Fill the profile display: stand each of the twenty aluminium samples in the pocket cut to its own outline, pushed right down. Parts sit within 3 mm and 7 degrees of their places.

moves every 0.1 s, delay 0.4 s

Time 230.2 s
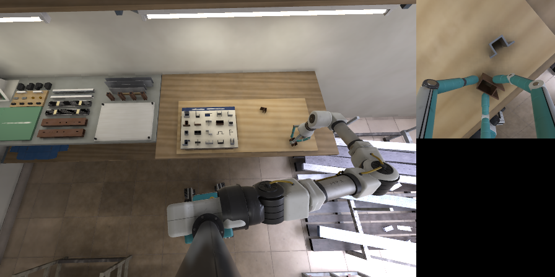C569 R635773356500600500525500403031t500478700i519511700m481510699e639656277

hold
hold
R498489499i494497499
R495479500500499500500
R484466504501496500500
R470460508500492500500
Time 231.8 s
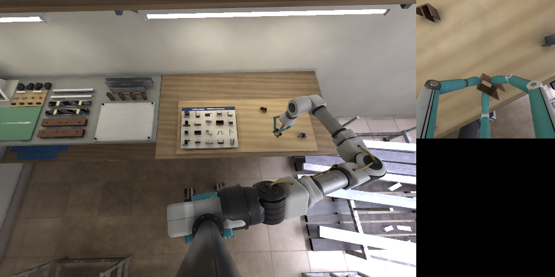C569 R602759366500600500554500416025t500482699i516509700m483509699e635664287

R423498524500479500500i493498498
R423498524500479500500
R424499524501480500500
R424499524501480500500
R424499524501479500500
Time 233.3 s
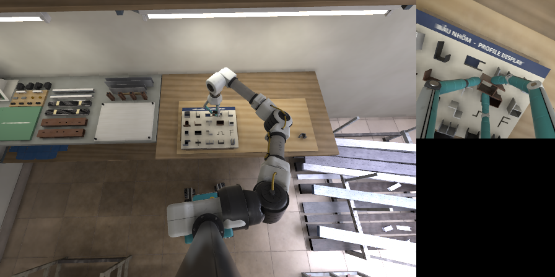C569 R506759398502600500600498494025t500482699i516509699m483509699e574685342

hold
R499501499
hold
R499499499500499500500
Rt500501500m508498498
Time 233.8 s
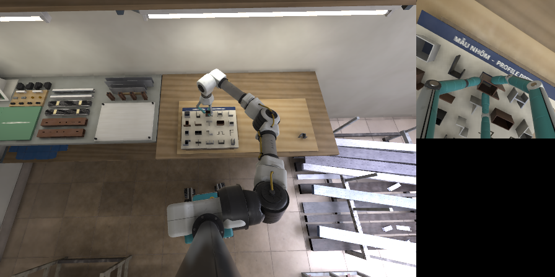C569 R497766401502600500600498502025t500482699i516509699m483509699e565687344

hold
hold
Rm507498498
hold
hold
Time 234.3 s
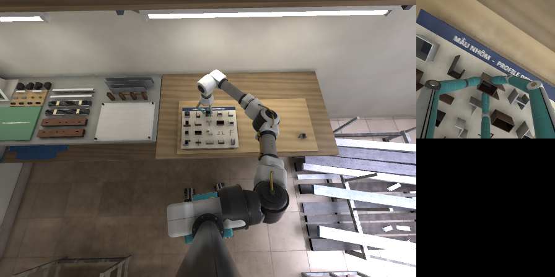C569 R497767401502600500600498503025t500482699i516509699m483509699e564687344

hold
hold
R500499498
R500500498
R500503498
R499504499
R499504499
R499501499
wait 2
R500502499
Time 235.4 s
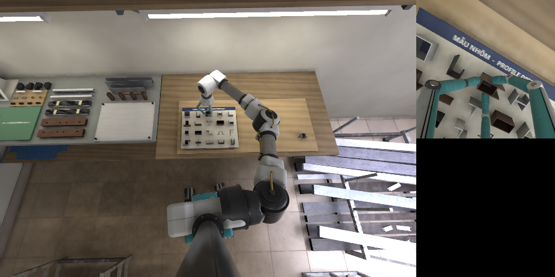C569 R497768401502600500600498503025t500482699i516509699m483509699e564687344

R500506499
R499506499
R499504499i494499498m506498498
Rt500501500i498500500m502499500
Rt500499500i501500500m499500500
Rt500498500i501501500m499501500
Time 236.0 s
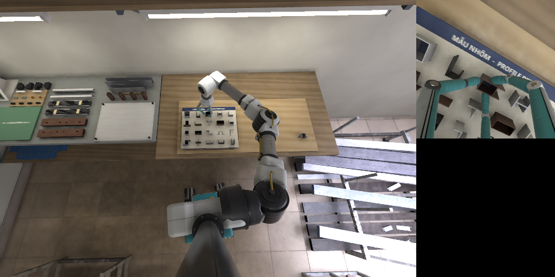C569 R497769401502600500600498503025t500482699i516509699m483509699e564688344

Rt500498500i502501500m498502500
Rt500497500i502502500m498502500
Rt500495500i505503500m496503500
Rt500495500
hold
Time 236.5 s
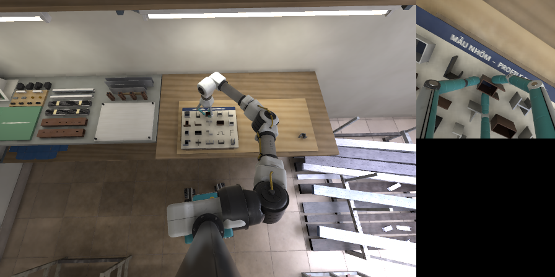C569 R497771401502600500600498503028t500480699i518510700m482510699e564689344

hold
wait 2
R499490499
R500482499
R507477497
R518479494500501500500t500502500i497499500m502498500
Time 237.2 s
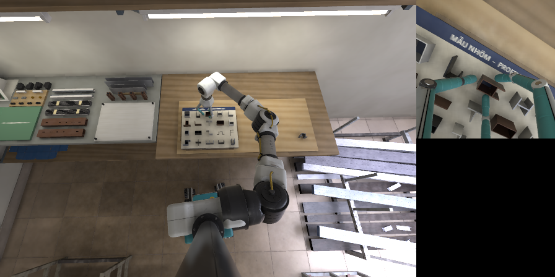C569 R497771401502600500600498503040t500474699i523513700m478513700e564689344

R535485490t500508500i492496500m507496500
R552492487t500511500i489494500m510494500
R565497484499501500500t500503499i495497498m505497498
R572499482t500501500i499499500m501500500
R575498481499501500500i499500500m501500500
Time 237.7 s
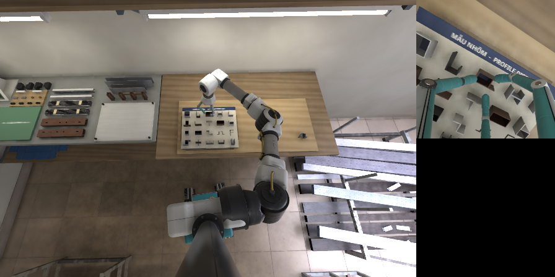C569 R501764401501600501600499503036t500476699i521512700m479512700e568686344

R575499480t500506499i494496499m506497499
R575498481500501500500t500501500i499499500m501499500
R575498481500502500500t500501500i499500500m500499500
R575498481t500503500i496498499m504498499
R575499481t500499500i499500500m500500501
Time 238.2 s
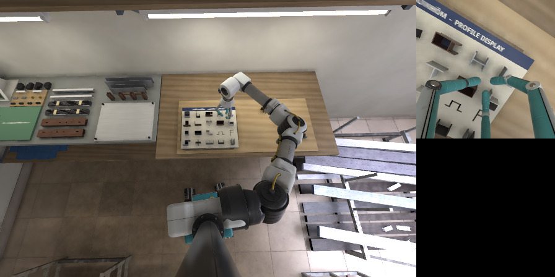C569 R529763394501600500600499501020t500483699i513508699m486508699e591685335

R575499481499501500500t500503499i495497499m505498499
R575498482t500499501i503502501m497502501
R575498481500501500500t500500501
R575498481500501500500
R576498481
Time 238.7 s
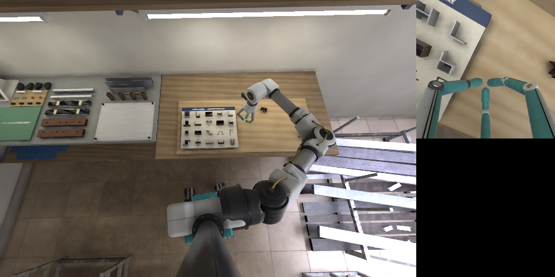C569 R562763387501600501600499500012t500486699i509505698m490506699e614679319

R576498481500501500500
R575498481500502500500
R575498481
R575498481
R576498481500501500500
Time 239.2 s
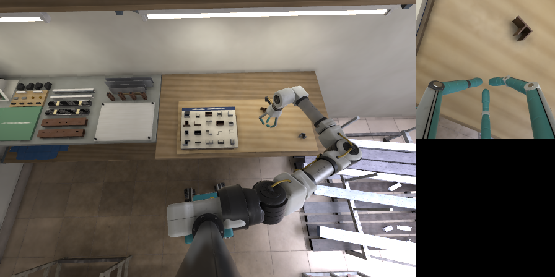C569 R594763380500600500600500498015t500486700i511507699m488507699e628672301

R575499481
R572499482
R561502484500501499500
R548505487
R529508492
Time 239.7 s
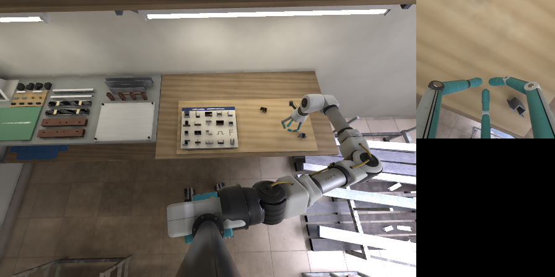C569 R627763372500600500600500496015t500486700i512507699m488507699e635664288

R515508495
hold
R500502498501500500500
R498499499
hold
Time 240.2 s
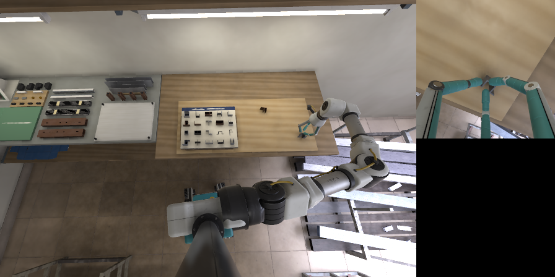C569 R650765367500600500600500495015t500486700i512507699m488507699e637661283

hold
hold
hold
R499502499500501500500
R499505500
R499510500
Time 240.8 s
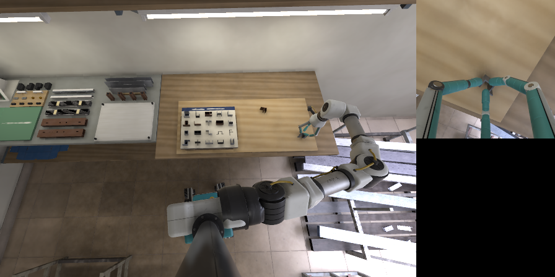C569 R650766367500600500600500495015t500486700i512507699m488507699e637661283

R499512499
R499511498
R499508498
hold
hold
R498499499
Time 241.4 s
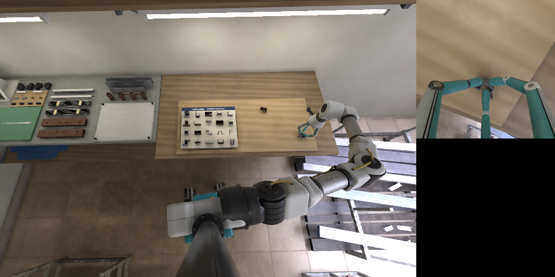C569 R650770367500600500600500494015t500486700i512507699m488507699e636663284

Rt500503500i499499500m502499500
Rt500505500i497498500m504498500
R499498499t500505500
Rt500505500i497498500m504498500
Rt500505500i497498500m504498500
Rt500501500i496498500m504497500
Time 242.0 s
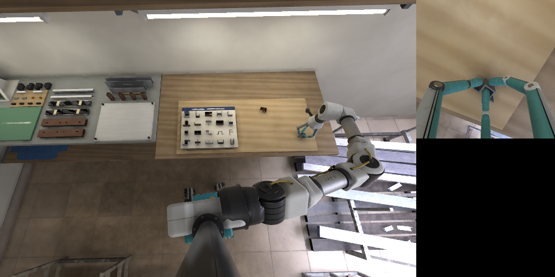C569 R650772367500600500600500494013t500488700i511507699m489507699e636664285

Rt500501500i500499500m500499500
Rt500506498i495497498m505496498
Rm506496497
Rt500506498i494497498m507495497
hold
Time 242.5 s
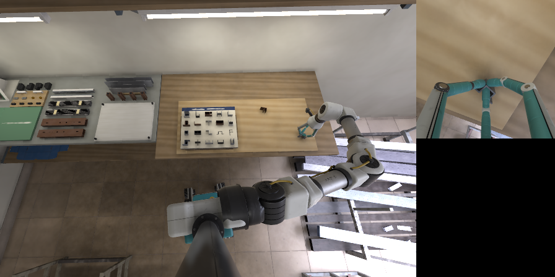C569 R650772367500600500600500494004t500493700i508504700m493505700e636664285

hold
R498489499
R494479499
R483466499500499500500
R469460499500497500500
R450466500500496500500
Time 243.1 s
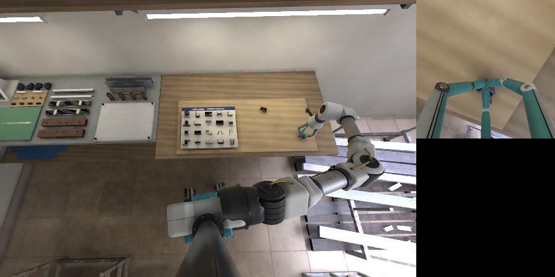C569 R650772367500600500600500494002t500494700i507504699m493505700e636664285

R436477501500495500500
R426489501499494500500
R422495501499494500500
R421498502500494500500
R420499501500494500500
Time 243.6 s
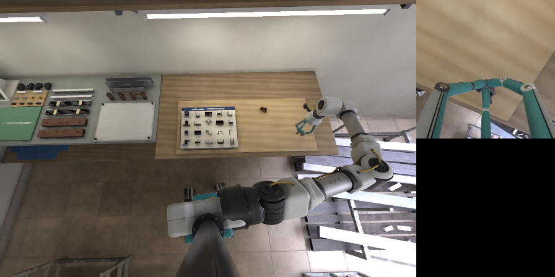C569 R638759368500600501600500497002t500494700i507504699m493505700e637659282

R421499501500494500500e490515525
R420498501499494501500
R421498501499493501500
R421499501500493501500
R421499501500494500500
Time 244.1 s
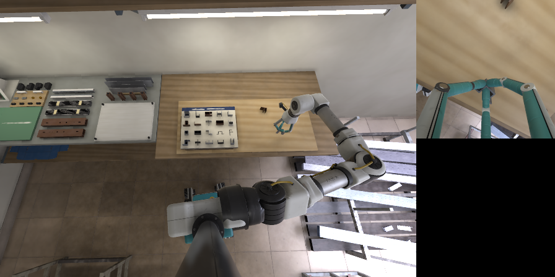C569 R606758368501600500600499507002t500494700i507504699m493505700e636662286

R421498501500494500500
R421498501500494500500
R421499501500494500500
R421499501500494500500
R421499501500494500500
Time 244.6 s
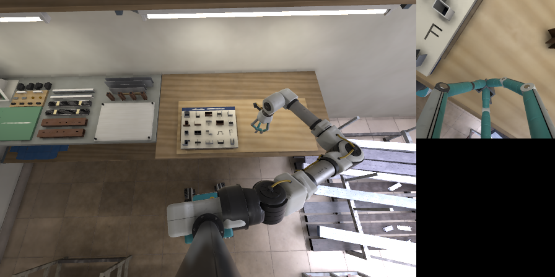C569 R572758369500600500599500516002t500494700i507504699m493505700e629671300

R422498501501493500500
R425500500501494500500
R435508500501495500500
R449516500500496500500
R469520500
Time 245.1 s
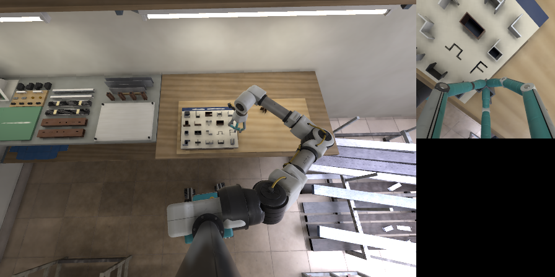C569 R539758370501600500597499525002t500494700i507504699m493505700e613682318

R484518499
R494512498
hold
hold
hold
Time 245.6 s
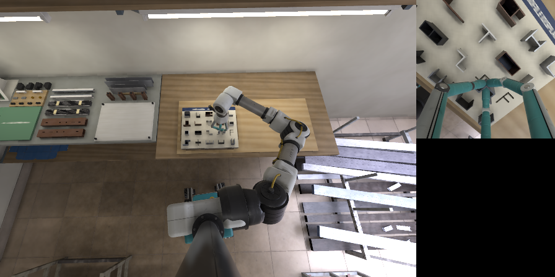C569 R517763370501600500595499531002t500494700i507504699m493505700e596689330

hold
R500499499500499500500
R500499499500498500500
hold
R499500499
R499502499
R499504499
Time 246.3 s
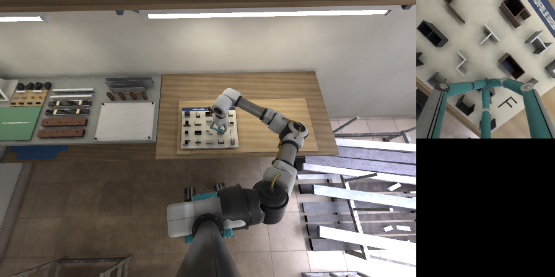C569 R516766370501600500595499532002t500494700i507504699m493505700e595690330

R499504499
hold
hold
hold
R499502499
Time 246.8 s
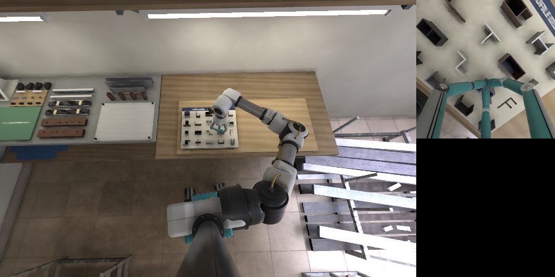C569 R516767370501600500594499533002t500494700i507504699m493505700e595691330

R499505499
R499506499
R499504499t500504499i496498499m505496498
Rt500501499i499499499m502499499
Rt500499500i501500500m499500500
Rt500499500i501501500m499501500
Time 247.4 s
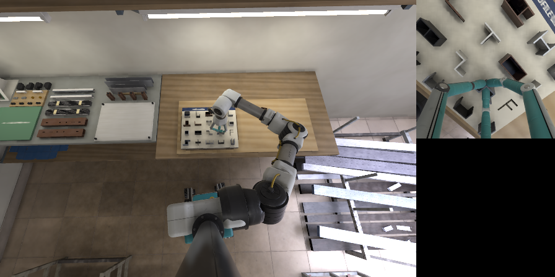C569 R516768370501600500594499533002t500494700i507504699m493505700e594691330

Rt500498500i502501500m498501500
Rt500497500i502501500m498501500
Rt500494500i504502500m496502500
Rt500496500i502501500m498501500
Rm499500500
hold
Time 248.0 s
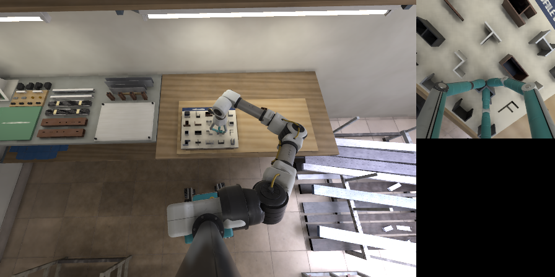C569 R516770370501600500594499533007t500492700i509505699m491506700e594692330

hold
R499499499
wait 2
R500491499
R502483500500502500500
R511478505500509500500
R521481510500517500500t500498500i502501500m498501500
R536487517500527500500t500492500i507504500m493504500
R547493523500535500500t500490500i508505500m491505500
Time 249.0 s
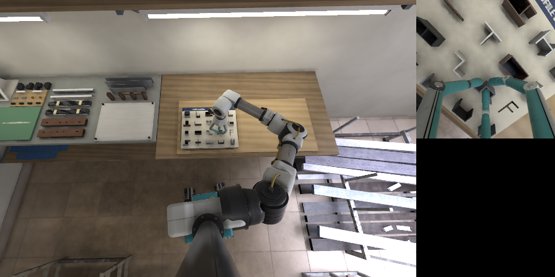C569 R516769370501600500594499533014t500487700i511507699m489507700e594692330

R555497526500541500500
R557498528500543500500
R558499528501544500500
R558499528501544499500
R558499528501544499500
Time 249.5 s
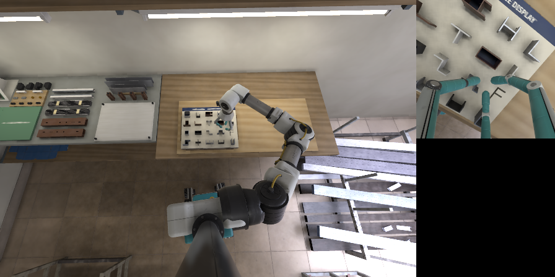C569 R527763376500600500600500505028t500479700i517510699m483510700e601688327

R558498528500543499500
R558498528500543500500
R558498528501544500500
R558499527501544499500
R558498527501544499500
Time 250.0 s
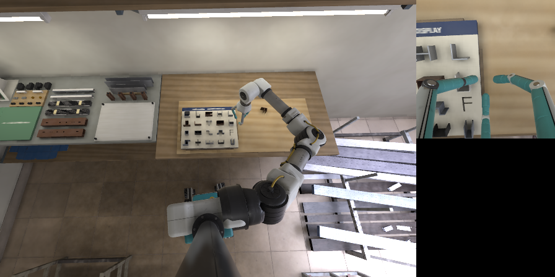C569 R551763389500600500582500443034t500477700i520512700m480512700e609685321

R557498527501543499500
R555499527501541499500
R547502522501535499500
R536505517501528499500
R522508510501518499500
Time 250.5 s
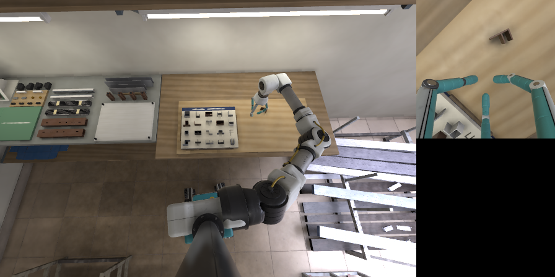C569 R577763401500600499530499405034t500477700i520512700m480512700e612683319

R511508505
R504505501
R500502499
R499500498500500500500
hold
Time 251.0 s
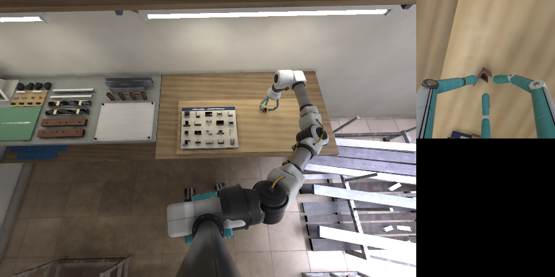C569 R596765411500600500481500402034t500477700i520512700m480512700e609682322

hold
R498502499
R498506499
R499511499
R499513499
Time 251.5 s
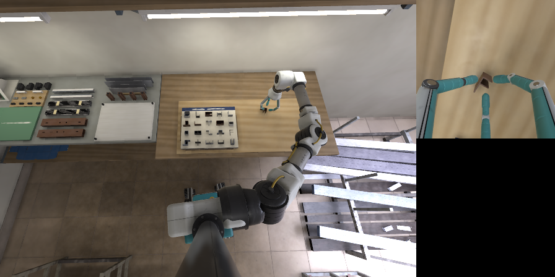C569 R597767411500600500478500402034t500477700i520512700m480512700e608683323

R499511498
R499508498
hold
R499501499
hold
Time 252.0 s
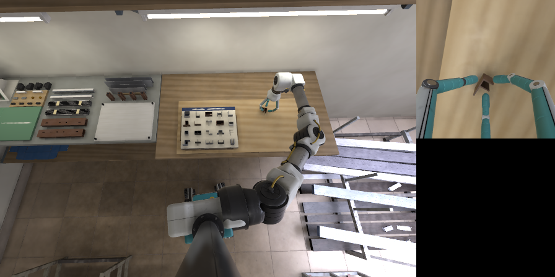C569 R597771412500600500479500402034t500477700i520512700m480512700e607684323

Rt500506500i495497500m505497500
Rt500511500i491495500m510494500
Rt500505498i494497498m506496498
Rt500502500i499499500m502499500
Rt500504499i495497498m506497498
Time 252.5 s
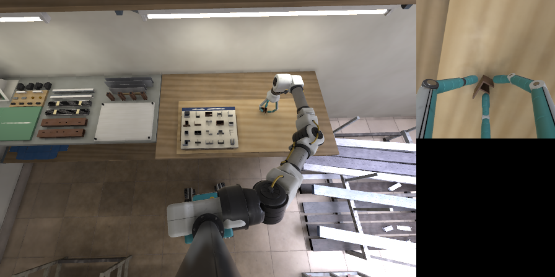C569 R597773412500600500478500402034t500477700i520511700m480512700e606685323

Rt500507499i493496498m508496498
hold
Rt500504499i492497498
Rm508496497
hold
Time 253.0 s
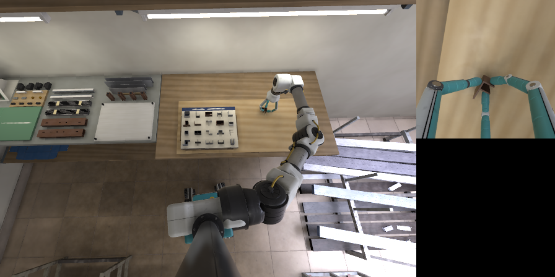C569 R597773412500600500479500402019t500485699i514508699m486508700e606685323

Ri493498498m508497498
hold
R499493498
R498484498
R493473495500495500500
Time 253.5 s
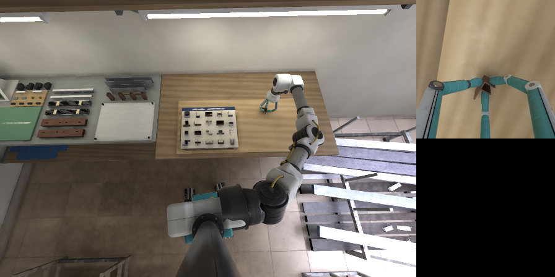C569 R597773412500600500479500402017t500487699i514507699m486507699e606685323

R485462490500488500500m508498497
R474462482500479499500
R463472475499470499500
R454484470498463499500
R450493467498459500500
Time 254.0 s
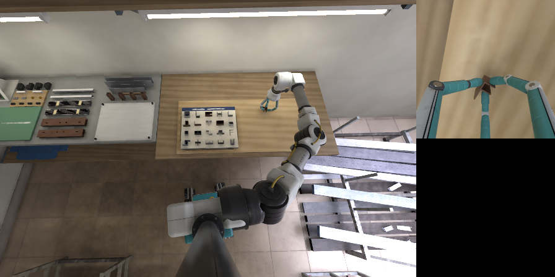C569 R596767411500600500481500402017t500487699i514507699m486507700e608684322

R448497466498457500500
R448499466498457500500t500502499i492499498m508498498
R448499466498457499500
R448499466499457499500
R448498466499457499500
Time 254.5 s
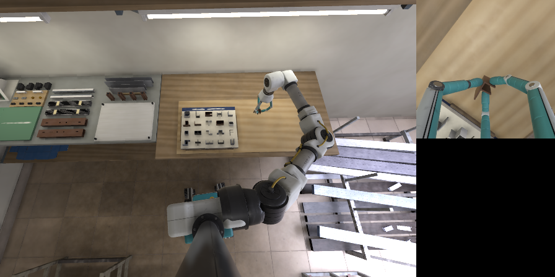C569 R579759400502600499530499405017t500487699i514507699m486508699e613681319

R448498466499458500500
R448498466499458499500t500501500
R449500467499458499500
R454504470500462499500m509499498
R462512474500469500500
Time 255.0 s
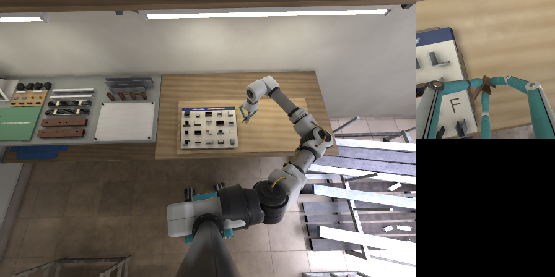C569 R557759386504600500582497442017t500487699i514508699m486508700e613682318

R473518481499478500500
R485520489499487500500
R493516495
hold
hold
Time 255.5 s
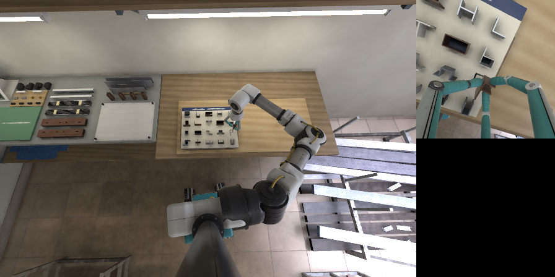C569 R538761373505600502600495495018t500487699i514508699m486508700e608685322

hold
hold
R499500499
R499501499500501500500
R499503499
R499504499m508498497
